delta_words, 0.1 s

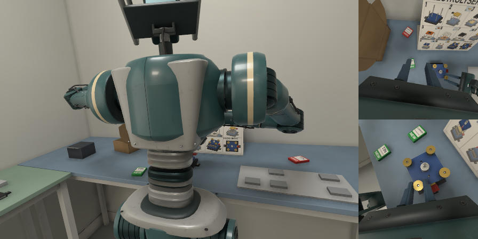R 14 324 836, -47 82 33, 58 1 81, 23. L -144 111 989, 25 88 39, 84 0 -54, 36. Base. Camera 419, -2 20 98, 100 8 0

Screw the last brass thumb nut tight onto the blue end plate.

R down 2 tipaway 0 close 8
